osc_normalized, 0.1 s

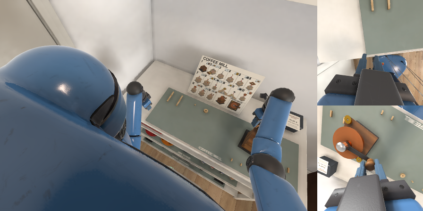R 678 -137 213, 3 -15 -99, -74 66 -12, 28. L 367 404 172, 26 -3 -96, -9 -100 0, 23. Base. Camera 80 48 882, 40 37 -84, 67 -74 0

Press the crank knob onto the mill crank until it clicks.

[0.000, -0.006, 0.027, 0.042, 0.004, -0.014, 0.61, 0.000, 0.000, 0.000, 0.000, 0.000, 0.000, 0.52, 0.000, 0.000, 0.000]
